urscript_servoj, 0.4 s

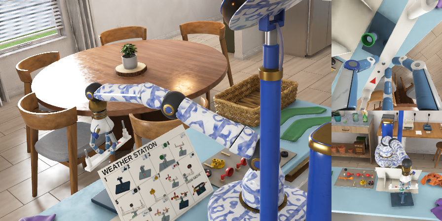R joints -18 59 4 35 -4 87 12, 655 201 211, -1 -2 -100, 99 14 -2, 30, tips 0 -28 147, 19 11 145, -13 12 146. Torso joints 584. Base. Camera -583 975 1048, 67 -60 -43, -70 -71 -10
servoj([-0.3084, 1.0260, 0.0705, 0.6110, -0.0709, 1.5235, 0.2099])
rq_move(202)
set_thumb([0.000, -0.028, 0.147])
set_index([0.019, 0.011, 0.145])
set_middle([-0.013, 0.012, 0.146])
set_torso([0.584])
set_base([0.000, 0.000, 0.0000])

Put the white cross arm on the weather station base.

servoj([-0.3121, 1.0483, 0.0705, 0.6560, -0.0702, 1.4469, 0.2144])
rq_move(228)
set_thumb([0.000, -0.021, 0.144])
set_index([0.019, 0.011, 0.144])
set_middle([-0.007, 0.004, 0.143])
